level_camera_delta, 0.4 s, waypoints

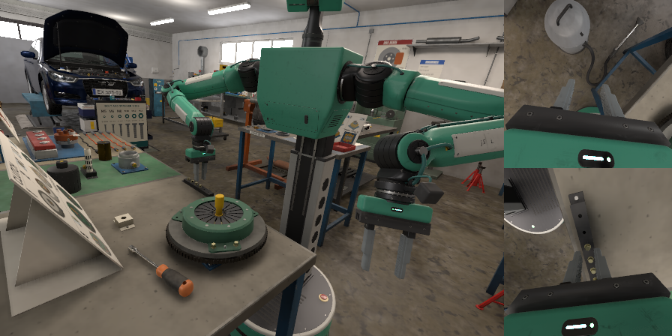R -177 387 948, 0 100 -1, -74 -1 -67, 22. L 264 292 366, -8 94 -33, -97 1 26, 46. Base. Camera 445, 3 33 94, 100 -9 0

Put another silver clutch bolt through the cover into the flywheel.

R501527500500499500500 L500500500 B500500500
